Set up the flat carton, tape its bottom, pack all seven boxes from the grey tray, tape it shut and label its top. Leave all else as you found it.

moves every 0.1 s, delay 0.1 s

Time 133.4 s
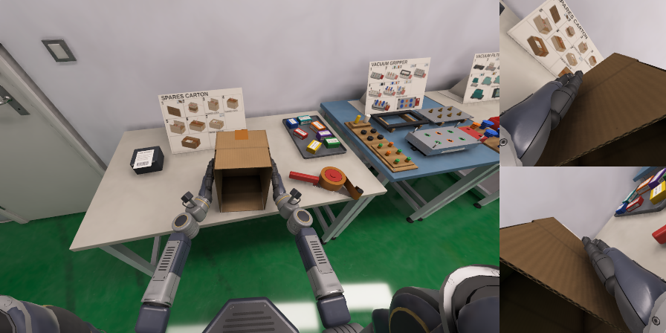C547 R505632363410499543543498590030t556604574i527643597m504654602r482645598l460622585e552634241 L479632362586499550551501414030t555396574i527357597m504347602r482355598l460377585e442634237 E497547

R500505494515500501500 L500505494515500501500
R499505495517500501500 L501506494516500501500
R495503497512501501500 L506503497512499500500
R489500497 L512499498t501501500
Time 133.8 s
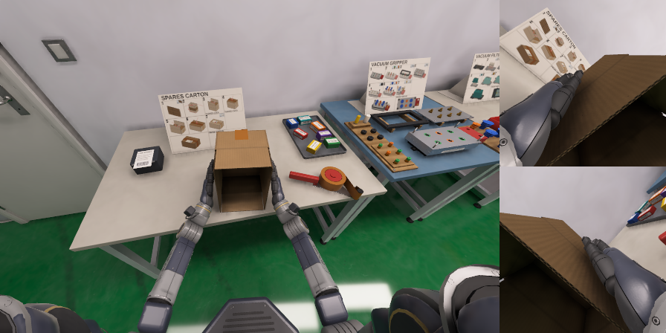C547 R505634361410489542543480588030t556604574i527643597m504654602r482645598l460622585e552634242 L479634361586490549550520416029t555396574i527357597m504347602r482355598l460377585e442634238 E497547

R486492497498500500500 L513492498498500500500
R489486498493500499500 L511486498493501500500t500501500
R494485498491500499500 L506485498491501500500
R496487497491499499500i500500501 L505486497491501500500
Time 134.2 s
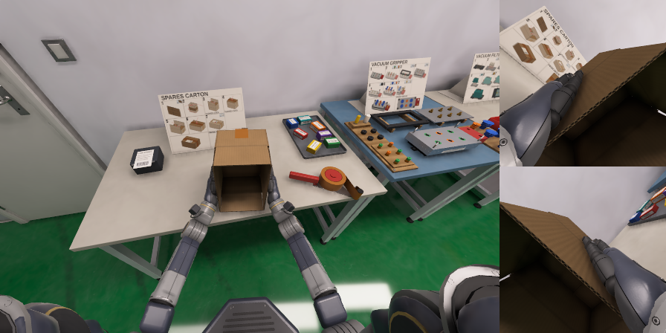C547 R501630361410491543544484588029t556604573i527644596m504654602r482645598l460622585e552634242 L484631360586492550551516415030t555396574i527356597m504346601r482354597l460377584e442634237 E497547

R496487498492499499500t499499501m500500499 L504486498492501500500t500500501
R496487498492499499500t499499502i499499502r500498502 L504486498492501500500t501500501l500501501
R496489498492499499500i499499501m501499500r500497503 L504487498492501500500t500500501m501500501
R497490498492499499500t499499502m501499501r500498502 L504490498493501500500
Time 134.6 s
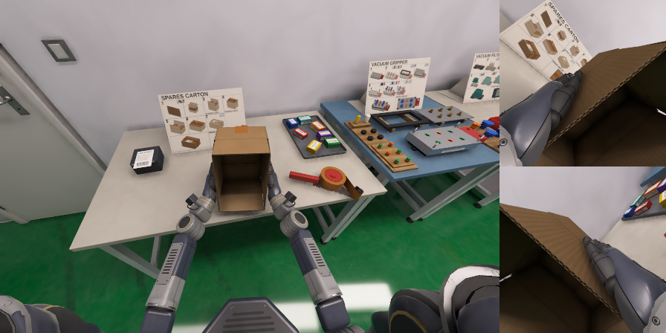C547 R500626360410497544544495590030t555605574i527644596m504654601r482645598l460622585e552634239 L483626360586498551551504414030t555396574i527356597m504346601r482355597l460377585e445634235 E497547

R496492499493499499500i500499501r500500499 L504492499493501500500t501501500r501501501l500501502
R496493499493499500500i500499501m500500501r500501498 L504492499493501500500t502501500m500499499
R496493499492499500500t499500501i500500499 L504492499493501500500t501500501m499500500
R496493499490499499500t500500501i500499500r500501500 L504492499490501500500t503501501m500499498r500501502
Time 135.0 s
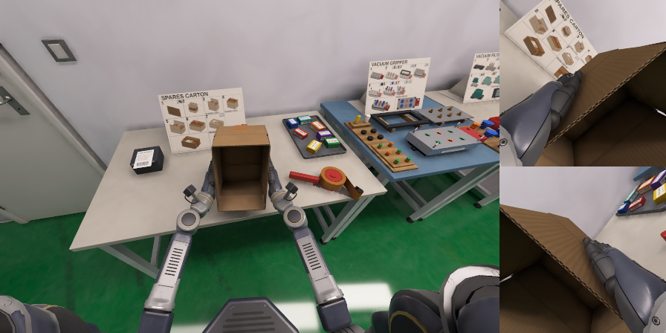C547 R501622361410502544544505590029t554604574i526643597m505654601r482645597l460622585e552634239 L483623360586502551551495414030t554396574i527356597m505346601r482355597l460377585e445634235 E497547

R496492500487499498500i501500499r500500501 L504491500487501500500l501502502
R496491501485499498500t502499501i501499500 L504491502485501500500m500500499
R496492503483499499500t502498501i501499500r500499500 L504492503484501500500m500501501
R496493504482499499500t502498501i501500498 L503492504482501499500t502501500l501501501
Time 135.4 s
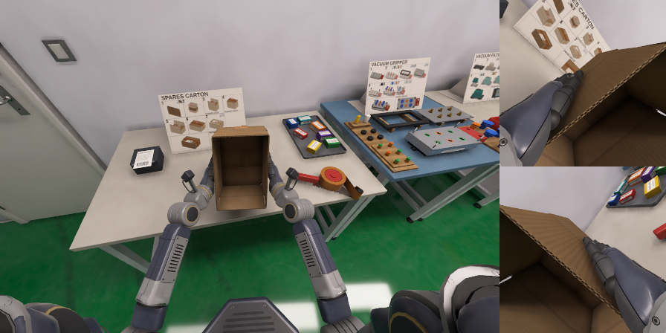C547 R500619362411511543545522587029t554604574i526644597m505654601r482645597l460622585e552634243 L483620361586512549551477417030t556396574i527356597m505346600r482355598l460377585e440634240 E497547

R497494504481499499500i501500498r500499500 L503493505481501499500r500501500
R497496504481499499500t501499501i501501496 L503495505481501500500t501501501r500501501
R496498505481498499500t503499501i500502495 L503497506482501500500r500501500
R496500506481498499500t504498501i500502494r500501500 L503499507482501499500
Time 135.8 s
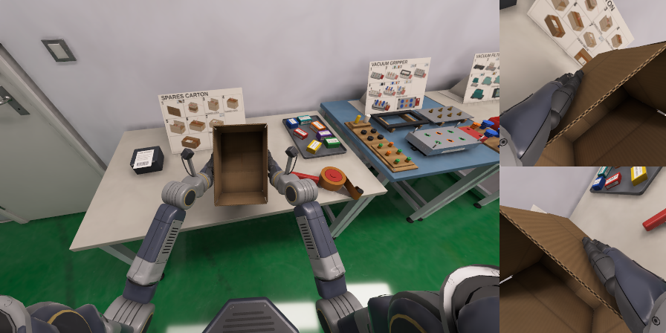C547 R500618364411523538545545577030t555604574i527644596m505654601r482645597l460622585e553633255 L483618364586524544551455427030t556396574i527357597m505346602r483356599l460378586e430631253 E497547

R497502507481499499500t501499501i499500500e503490539 L503501507481501499500r500500499
R497504507481499498500i500499503m499499501r500499502 L504503507481501499500r500500498
R497506508481499499500i499497506l500499501 L504505508482501499500r500500498
R497509509481499499500t500499502i500498503m499498502r500500499l500501500 L503507509482501499500r500499497l499500500
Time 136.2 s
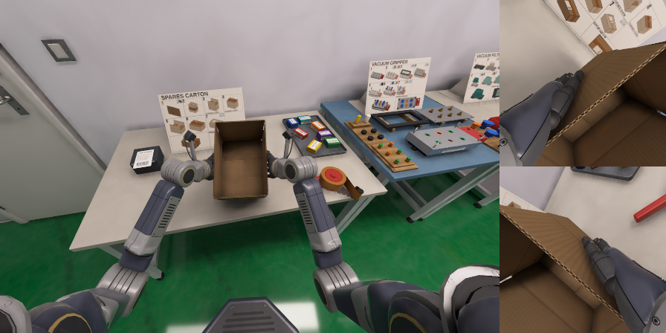C547 R500619367411534530546564562031t556604574i527645595m505654601r482646597l460622585e553629270 L483620367587534536550435442030t556396575i527357597m505346602r482356599l461378586e424624268 E497547

R496512509481499499500l500499501 L503511510481501499500r500498496
R496515509481499499500m499498502r500499500l500501500 L503514510481501499500r500497495
R497518509481499500500r500499501 L503517510482501499500t501500500r500497494
R498519509482499500500i500499502 L502518510483501499500r500497494l501500500
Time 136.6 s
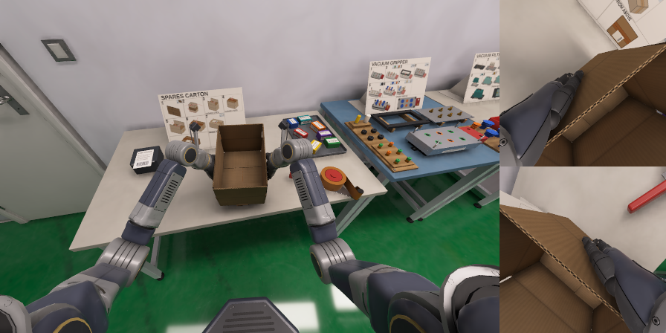C547 R500626371411542519546578541030t556604574i527644596m504654601r482645596l460623585e552623283 L483626371587542525549421462030t556396575i527357597m505346601r482355597l460377585e423617281 E497547

R501518508485499499500 L498517508485501500500r500496493
R507514506488499499500l500501499 L493514506488501500500t499500500r500496493l501501501
R516507503 L485507502t501500500r500498497
R520501501498500500500t500501499i500500499m500501499 L481502499t499500500r500500499
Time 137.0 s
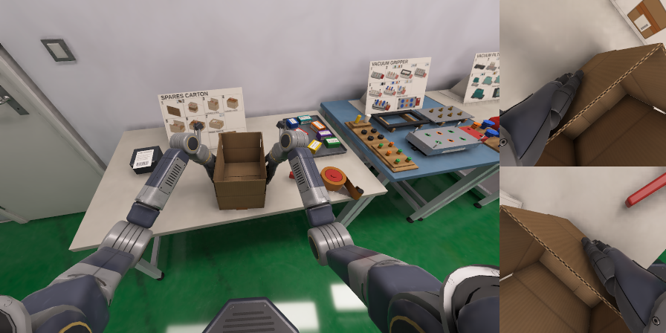C547 R502633374411545509546585525030t556603576i527643598m504652603r482645597l460624584e552617291 L481633374588545515548415479030t556396574i527357597m505346601r482352594l461377585e424610289 E497547

R513500499 L487499498500500500500r500501500l499500500
hold
Rt501500499 Lr500499498
Rt501500500 Lr500499498
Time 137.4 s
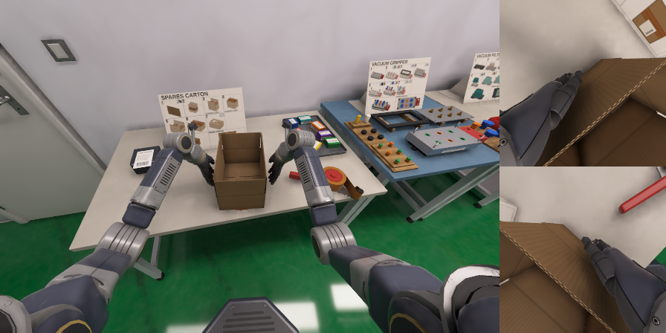C547 R506633375411545509546585525029t556604575i527643597m504653602r482645597l460624584e553617292 L476633374588545515548415479030t555396574i527357597m505346601r483356599l460378585e422610288 E497547

Rt499500500
hold
R494499498 L505499499
R486499498 L511500499
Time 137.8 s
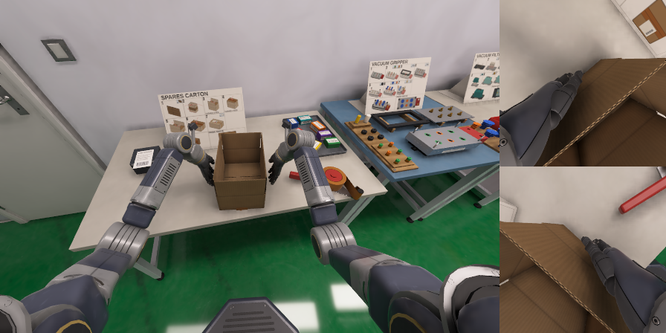C547 R506633375411545509546585524030t556603574i527643597m504653602r482645597l460624584e553617292 L477633374588545515548415479030t555396574i527357597m505346601r483357600l460378585e422610288 E497547

R482498497t497501500 L514499498
R483497496502501500500t501500500 L514497497501501500500
R488490494507501500500t501500500 L510490495507501501500
R495482490513500500500t501500500 L505482491514500501500r500499498e494510486
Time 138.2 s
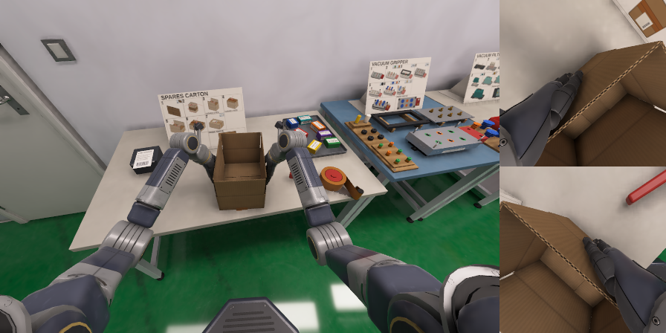C547 R499632374412545511547585526029t555604574i527643596m504654601r482645597l460624584e551617291 L482633374588546515548415477030t555396574i527357597m505346601r482356599l460378585e424610289 E497547

R498478487517499501500t501499500i500500501m501500501r500499501 L504478487518500500500t501500500r500499499
R498479486519499501500t502499501i500500501r500499502 L504479486518500499500r500499498
R498483487518499501500i500499502 L504482487518501500500t499500500
R498486488518499501500m500499500 L504486488518501500500t500500501r500500498
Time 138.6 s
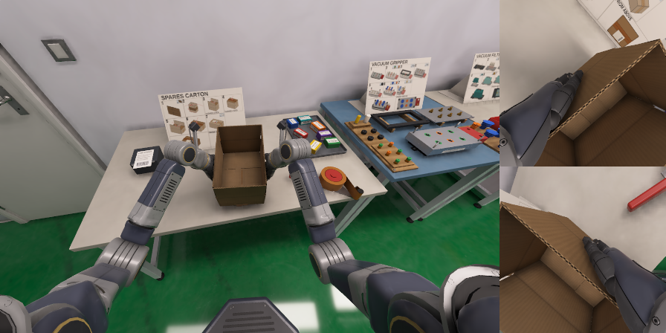C547 R499624370412541522547575546030t555604574i527644596m505654601r482645597l460624584e552623283 L482624370587541527549424457030t555396574i527356597m505346601r482355598l460377585e422616281 E497547

R498489489518499501500i500500501r500499501 L504488489518501500500r500500498
R498490488519499502500i500500499m500499500 L504490489519501500500r500500498
R498492489519499502500m500500499 L504492489519501500500t501501500r500500497
R498494489518499501500i500500499 L504495488518501500500
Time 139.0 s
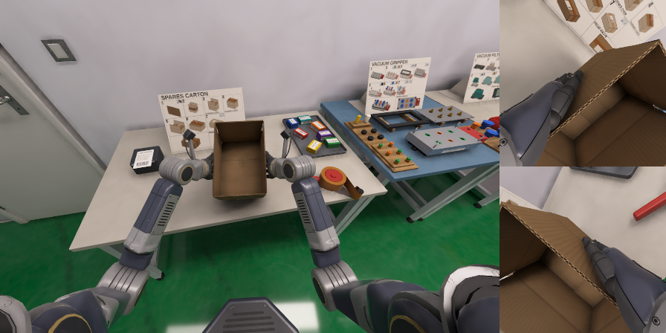C547 R499619366411533532546561565029t556604574i527644597m505653603r483645598l460624584e552629271 L482619366587533537550439438030t555396574i527356597m505346601r482355598l460377585e424624269 E497547

R498496490518499501500i500499500m500501498 L504497490518501500500r500501499e512514466
R498499491519499501500i500501499m500501498 L504499491519501500500t500500501r500500499e514512466
R497501492519499501500m500501497r500500499 L504501492519501500500t501500501m500501501r500499501
R497502492519498501500t500499501m500501497 L504503492518501500500t500500501r500500501l501500500
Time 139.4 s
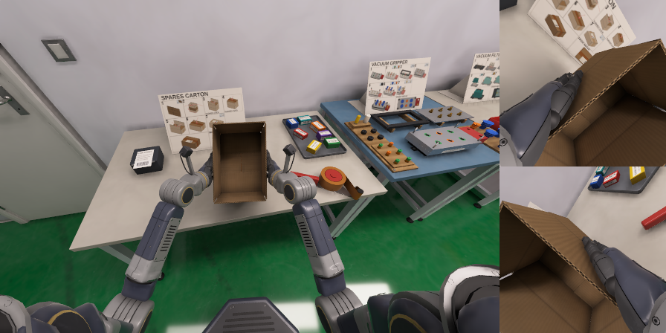C547 R500618363411523540546542579029t556604574i526643597m504653603r483644598l460624584e553633257 L482618363587523545550458424030t555396574i527356596m504346601r482355596l460377585e430630254 E497547

R498504493518498501500i501500499m500501497 L504505493518501500500t501501501m500501501r500500502
R497507493518499502500i501500499m500501496 L505507493518501500500t502502501
R497508494517499501500 L505508494517501500500t503502501
R496508495516498501500t500500501i500499499m501503494r500499501 L505509495516501501500t502501501m500501502r500502502
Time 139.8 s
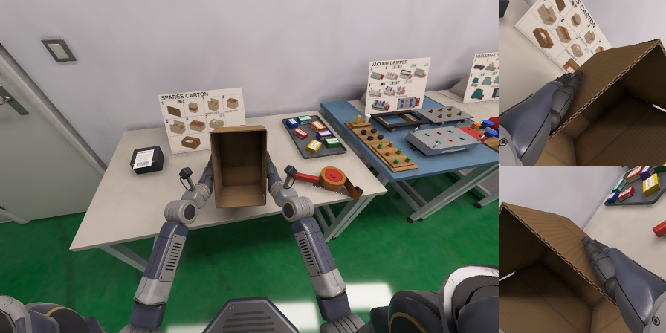C547 R499620361411510543545520587030t555604574i527644597m504654601r482645597l460624584e553634244 L483620361587510549550480416030t555396574i527356596m504346601r482354597l461377585e439634241 E497547

R496508496514498501500i500500498m500500501 L504508496514500501500t501501501r500503503l499500500
R496508497511499500500i501499499m500498504 L505508497511501500500i500502502
R497507498509500500500t501499501i501501497m500497504 L504507498508501500500t502502501m499500500r500501500
R496507498507499500500t502499501i501501497m500499502r500500502 L504507498507501501500t500501502
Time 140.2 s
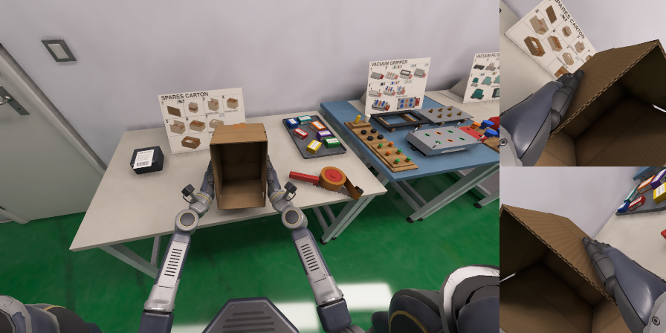C547 R500623360410501544544503590030t555604575i526644597m504654601r482645596l460624584e552634239 L483623360586501551551496414030t557396574i527356597m504346602r482355598l460377585e445634235 E497547

R496507497507498499500i502502495m500499501 L504506498507501501500t498500502r501500500
R497507498508498499500i502502495 L504507498508502501500t499500501m501501501
R497510499509499500500t502499500i502503493m500499501r500497503 L505510498509502501500t501501501
R496512499510499500500i501503493r500499501 L505513499509501501500t502501501m501501500
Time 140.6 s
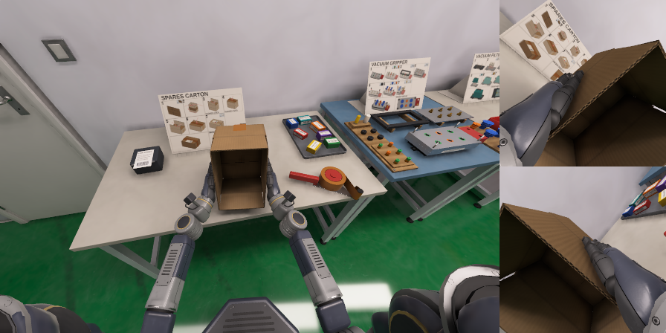C547 R500626360410496544544494590030t556604574i527645596m504654601r482645597l460624584e552634239 L483626360586496550550506414030t556396574i526357597m504346602r483355597l460377585e446634234 E497547

R497513499510499500500t501499501i500501498m500499502r500496504 L504514499510501501500t500501501m500500499
R498515499512499500500i499498503r500500499 L503516498511501501500t500501501m500501500r499501501
R501516500512499500500i499495507 L499517499511501501500t498500501m500501501
R510510500i499497505m500499500r500501498 L490512499507500501500t495499501
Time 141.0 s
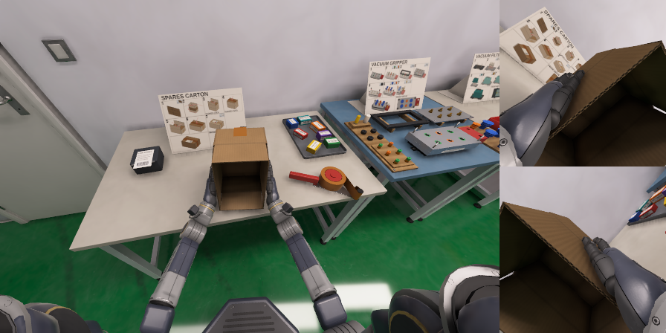C547 R500632360410489543544481587031t556604574i527646593m504653602r482644599l460624584e552634241 L483632360586490549551519416031t558397575i527357597m504346601r483355597l460377584e443634237 E497547

R516503500m500500499r500502497 L483504500502500500500t498499501m500500501
R513500500r500500499 L487500499t501500499i500499500
Rt499501499 Lt502500499i500499499
Rr500500499
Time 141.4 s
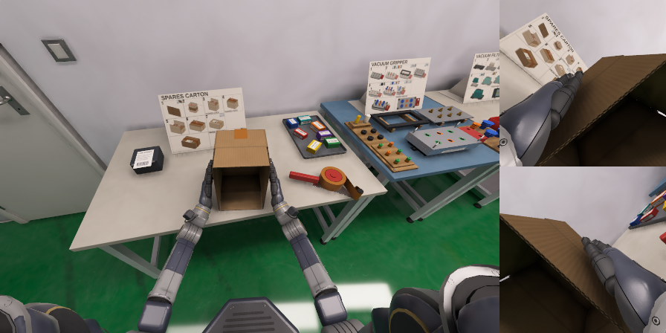C547 R505634360410488542544478587030t556603575i527644597m504653602r483641602l460624584e552634242 L478634360586488549550523417030t555396575i527357597m504346602r482355598l460377585e441634238 E497547

Rr500504495
Li500501500
R501499499 Li500501500
R500497500496500500500 L501497500495501500500i500497496
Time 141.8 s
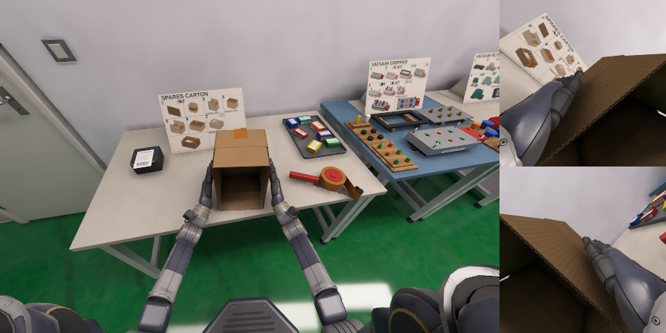C547 R505634360410488542544478587029t555604574i527644597m504653602r483641602l460624584e552634242 L478634360586488549550523417028t556396575i527361602m504347602r482356598l460377585e441634238 E497547

R499494503488500499500 L501494502488501500500
R499493503485500499500 L500492504485500500500
R501493503486500499500 L499493504486499499500
R501494503488500499500 L498494503487499499500
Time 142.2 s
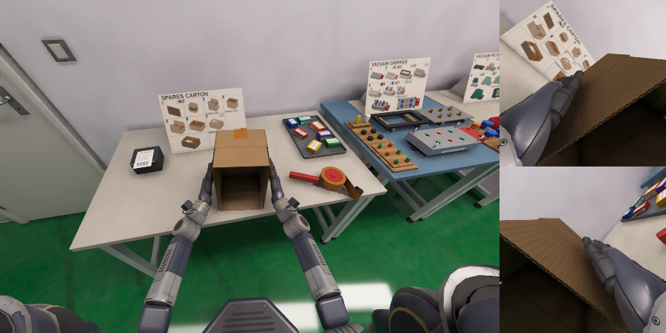C547 R504632362410496543543492590029t555604574i527644597m504653602r483642602l460624584e552634241 L478632361587496549550508414028t556396575i526360601m504347602r482356598l460377585e443634237 E497547

R500494504489500500500 L499494503488500500500
R500494503489500500500 L499494503490500500500e488499504
R500494502490500500500 L500495502490500500500
R500494502490500499500 L500495502489500499500
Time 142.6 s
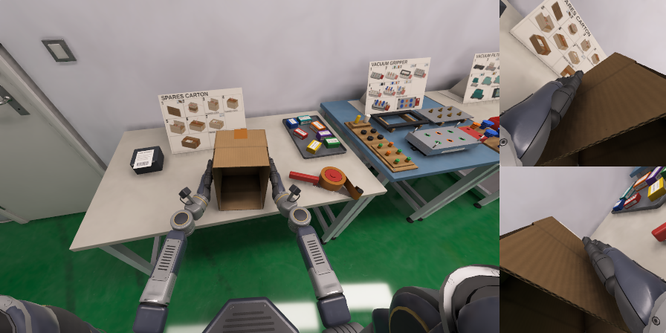C547 R505630363410503543543507590029t555604574i527644597m504653602r483642602l460624584e552634241 L478630363587504550550493414028t556396575i526360601m504347602r482356598l460377585e441634237 E497547

R499494503487500499500 L501494503487500499500
R500494505484500499500 L500493504485500500500
R501493506483501499500 L498493505483500500500
R501493506482501499500 L498493506482499499500
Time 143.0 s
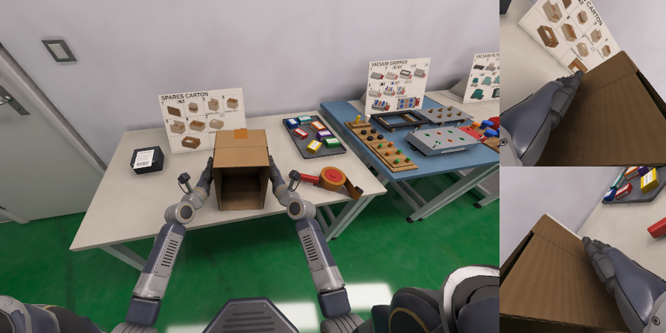C547 R504628365410513541543525587029t555604574i527644597m504653602r483642602l460624584e553634245 L478628365587513548550475417028t556396575i526360601m504347602r482356598l460377585e436633241 E497547

R501492506481500499500 L499492506481499499500
R501491507481500499500e506496534 L499491506481500499500
R500492506482500499500 L499491506482500499500
R500492506482500499500 L500492506482500500500
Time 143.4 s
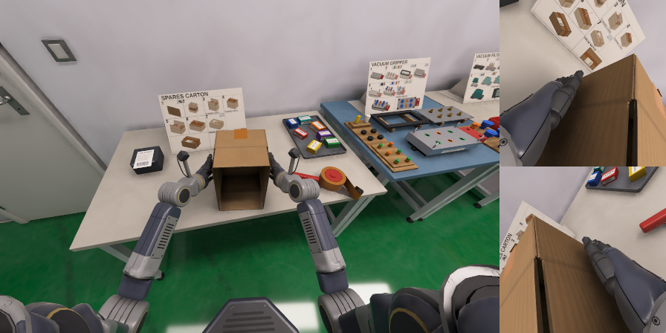C547 R505625368410525537544547576029t555604574i527644597m504653602r483642602l460624584e554633257 L477625367587525543550452427028t556396575i526360601m504347602r482356598l460377585e427630253 E497547

R499492506481500499500 L501492506482500500500
R500492506481500499500 L500492506482500499500
R500492506482499499500 L500492506482500499500
R500491506482499499500 L500491506481501500500
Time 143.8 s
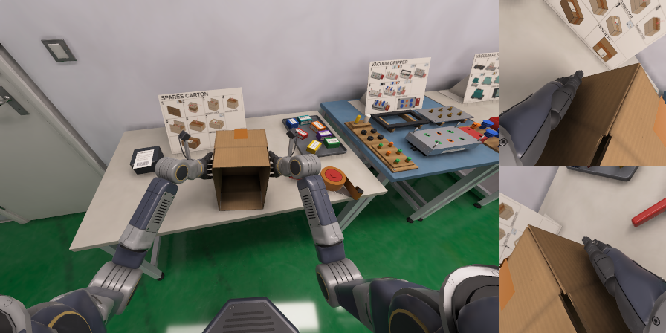C547 R504622371411535528545566560029t555604574i527644597m504653602r483642602l460624584e555628272 L477623370587535535549434443028t556396575i526360601m504347602r482356598l460377585e420623269 E497547

R500492506482500499500 L500491506482501500500
R500492506482500499500 L500492506482500499500e495473533
R500492506482500499500 L500493506482500499500
R500492506482500499500 L500492506482500500500
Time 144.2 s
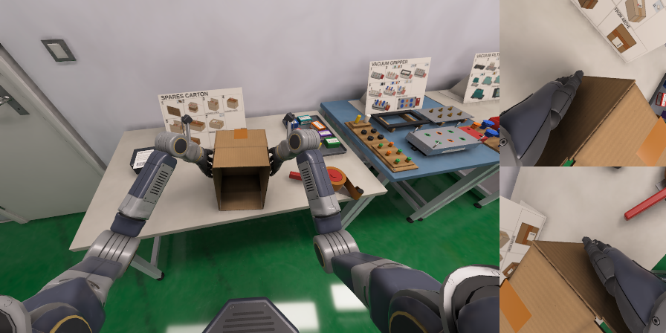C547 R504619373411543518546580539029t555604574i527644597m504653602r483642602l460624584e555620288 L477619373587542524548420464028t556396575i526360601m504347602r482356598l460377585e417612284 E497547

R495493504486499500500 L505493504486501500500
R489495501492499500500 L511495502492501500500
R487494497499500500500 L513494499499500500500
R488490495505500500500 L512490497506500500500
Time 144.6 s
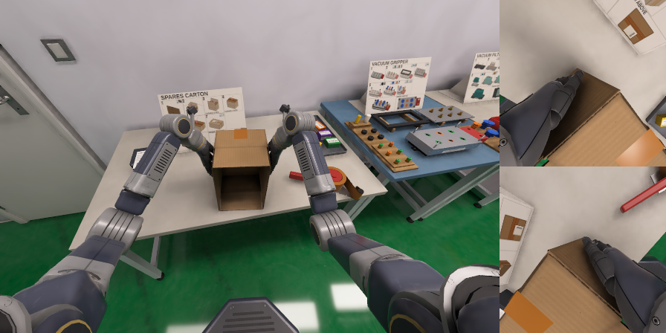C547 R501617374411545509546585525029t555604574i527644597m504653602r483642602l460624584e553611297 L480617374588545515548415479028t556396575i526360601m504347602r482356598l460377585e420603293 E497547

R492484493511500500500 L509484494511500501500i500497496
R495480491516499500500r499503496 L506478491516500500500i500502502
R497480489519499501500 L506478489519501500500i501499498r501500500e492513484
R497482489519499501500r499503496 L506481488519501500500
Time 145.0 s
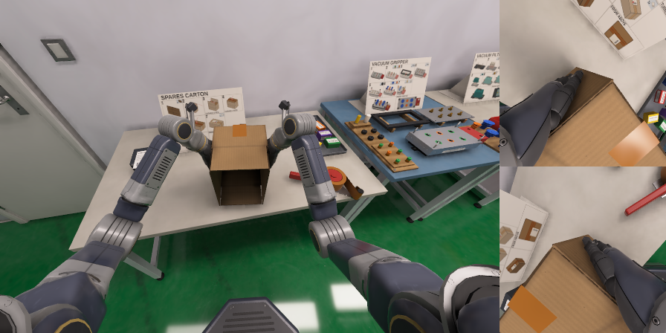C547 R500610372411543518546579540029t555604574i527644597m504653602r483643600l460624584e552614295 L482610372587543525549421464030t555396574i526357598m504346602r482355597l460377585e419605291 E497547

R497487490519499501500t501499501r499502496e506515480 L506486489519501500500
R496491491519499501500r499502495 L505490490519501500500i501499497
R497495491519499501500r500502495 L505493490519501501500i501499497
R497497491519499500500r500501497 L505496491519501501500i501500497
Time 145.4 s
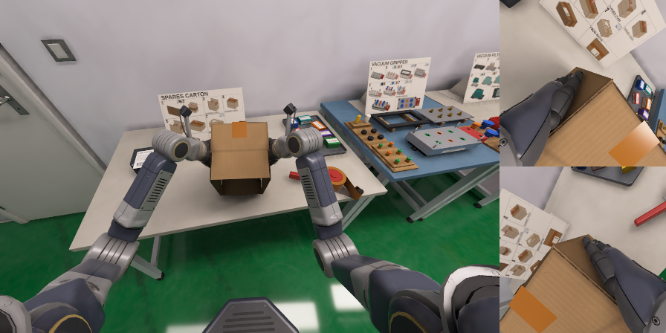C547 R500604369411535529545566560030t555604575i527644597m504653602r482645598l460624584e555621286 L482605369587535536550434444030t555396574i527356597m505346602r483355597l460377585e417613282 E497547

R497500491519499500500r501500500 L505499491519501501500
R497502492519499501500r500498504 L505501491520501501500i500500497m500501501e508521468
R497505492519499501500r500499503 L505504492520500501500i499500501
R496507493519499500500t501500500r500500501 L505507493519500501500i499501503r500501501
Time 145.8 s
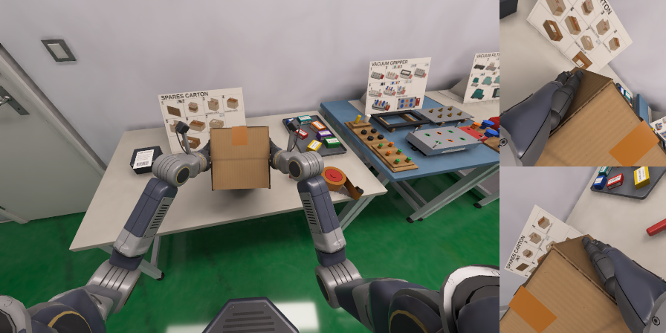C547 R500604367410524536544548576030t555604575i527644597m504653602r482644598l460624584e555628272 L482605367586525544551453428030t555396574i527356594m504346601r483355597l460377585e419622270 E497547

R497510493519499500500 L505510493519501501500
R497512494520500500500 L506512493519501502500i500500501
R497515495520500501500t502499500 L506514494519500502500i500501501m500502502r500501502
R496518495519499501500t501499500 L506517495519500501500i500501501
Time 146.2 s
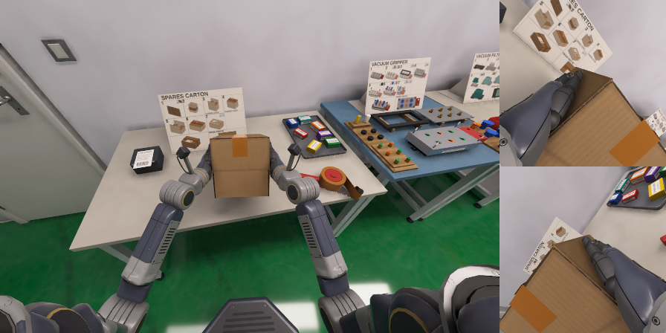C547 R500608366410513541543524587029t556604574i527644597m504653602r482645598l460624584e554633256 L483609365586514549551475418030t555396574i527356596m504346601r482355597l460377585e427630254 E497547

R496518496516499500500 L506516496517500501500t501501501e507504479
R496515497512500500500m500499502 L505513497513500501500r500500501e498500489
R494512497510499500500t500500501i500501499m500499502r499500500 L505511497511501501500t502501501r500501501e493499495
R495512497509500500500t502499500i500499500m500499501 L506511497510500501500m501501501r500500499e489497499
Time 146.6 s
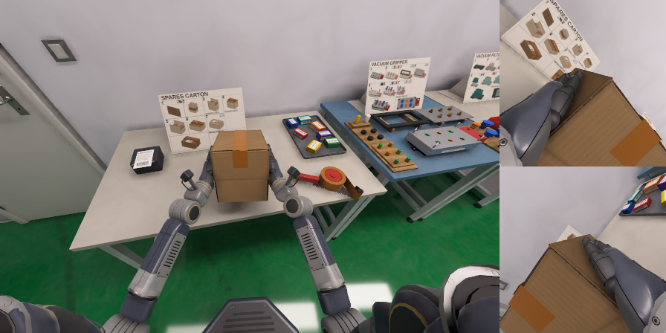C547 R500614365409502542542506590030t556604574i527644597m504654602r483645597l460624584e554634247 L483615365586502551552493415029t555396574i526357597m504347602r482355598l460377585e430632244 E497547

R496513497508500499500t500500501i500499500m500499501 L506511497509500502500r500500499e487496502
R496513498507499499500 L506510497507501502500t502501500
R495513498506500499500r500499501 L505511497506500501500r501499498
R495512498506500499500i500500501 L505510497507500501500t501501500r501499498
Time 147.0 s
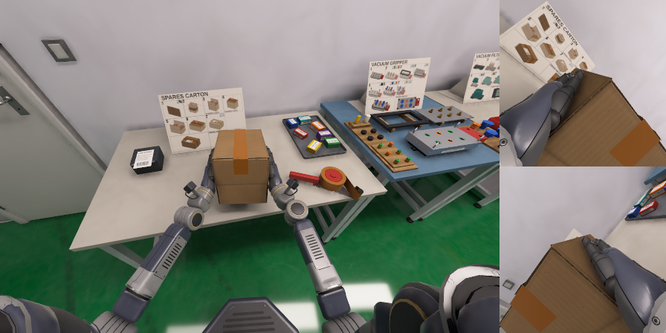C547 R500619365409497542542496591030t556604574i527643596m504654602r482646597l460624584e554634245 L483620365585498552552504415029t556396574i527357597m504347602r482356599l460377585e424630245 E497547

R496512498506500499500t501499500 L505510497507501501500r501499497
R496515499508500500500 L506513498508501501500r501499497
R496519500510500500500t501500500 L506518498510500501500t502501500r500499497
R499520500510500500500t500500501 L504520498510500501500t503501500r500499496
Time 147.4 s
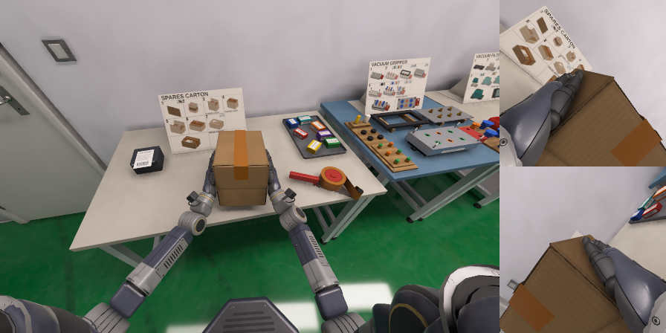C547 R500625365409492542542487590030t556604574i527644597m505653602r482645597l460624584e553634245 L483625365585492552552513416029t555396574i527357597m505348603r483356599l460377585e419628248 E497547

R502517500509500499500 L501518498509501501500t504501501i500499500
R510511500t499500500 L492511497506501501500r499499496
R519505500502501500500 L483503497t499500500r499500500
R516501499 L484500498t499499500m500499499r500500501
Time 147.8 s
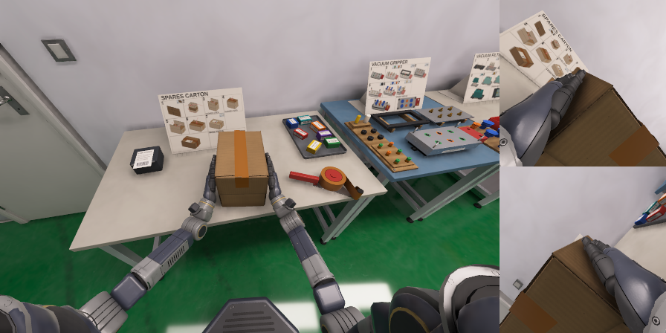C547 R503631365409488541542478588029t555604575i527644597m504653602r482645597l460624584e553634247 L480631364586488550551522417032t560398575i527356597m505348603r482355595l460377585e416626252 E497547

R507500499500500500500 Lt497498500r500500502
Lr500501502
Lr500500501
Lt499499500
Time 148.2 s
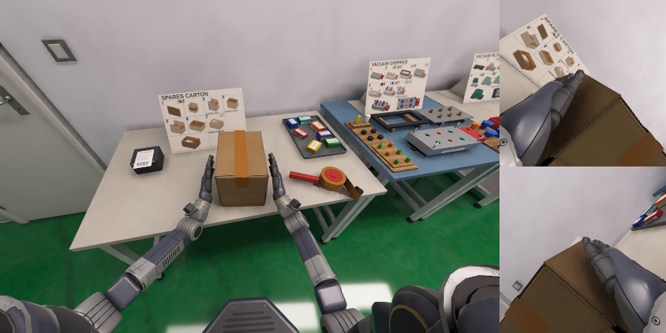C547 R506631365409488541542477588030t556604574i527644597m504653602r482645597l460624584e553634247 L477631364586488550551522417030t557397575i527356597m505347602r482355597l460377585e414625252 E497547

hold
R502494498499500500500 L498494497499500500500
R506482494495500499500 L494482494495500500500t499500500
R509471491492499499500 L491472491492499500500
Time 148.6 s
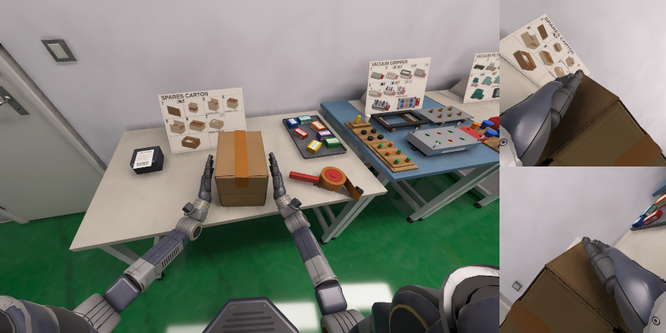C547 R507630365409488541542479588030t556604574i527644597m504653602r482645597l460624584e553634246 L477630364586489550551521417030t556396574i527356597m505347602r482355597l460377585e413625251 E497547

R511468490491500500500 L490468489492499500500
R512470491490500500500 L491469489492500499500
R512473491490500499500 L491471490491501499500
R512475492490500499500 L491471490491501500500
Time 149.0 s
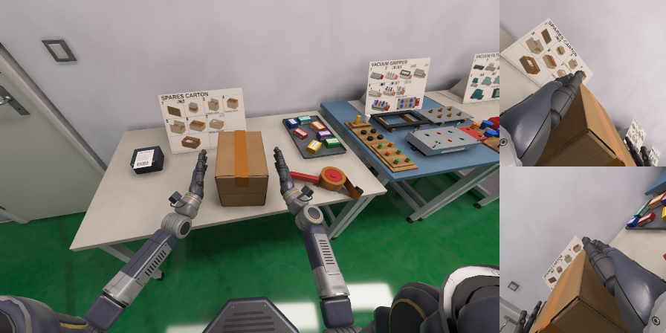C547 R511617361409495542542491590030t556604574i527644597m504653602r482645597l460624584e552634240 L472617360585495552552509415030t555396574i527356597m505347602r482355597l460377585e411625242 E497547

R512474490488499500500 L490467488490500500500
R514471488486500500500 L488462486489500499500
R517468487484500499500 L487458485488500499500
R518466486482500499500 L486455483486500500500e500500511
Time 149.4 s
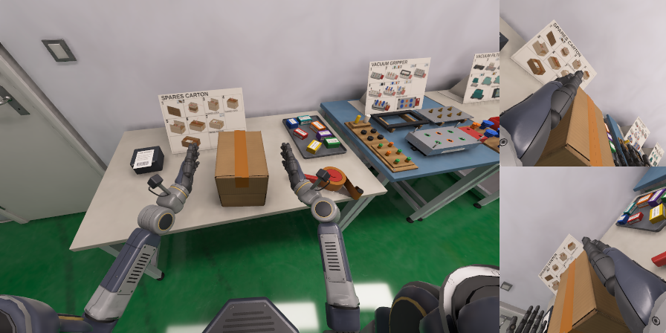C547 R517605357409504542542508591030t556604574i527644597m504653602r482645597l460624584e551634239 L467602355585502552552495415030t555396574i527356597m505347602r482355597l460377585e414627236 E497547

R519468487482500498500 L485461484487500503500
R516474488485499495500e518498536 L484477488492500509500
R511484490489498490500 L484492493496501514500
R507496492493496486500 L484500494498501517500
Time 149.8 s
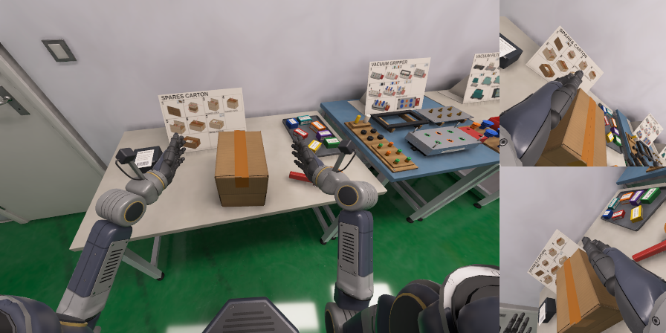C547 R524593351410519539543527586030t556604574i527644597m504653602r482645597l460624584e556633251 L460589349584517551554486417030t555396574i527356597m505347602r482355597l460377585e410624241 E497547

R504504494497494483500 L484503494500501518500
R503507495498494482500 L484503494500500518500
R502507495498494482500 L484503494499500518500
R503507495498495482500 L484503495499501518500e478481500
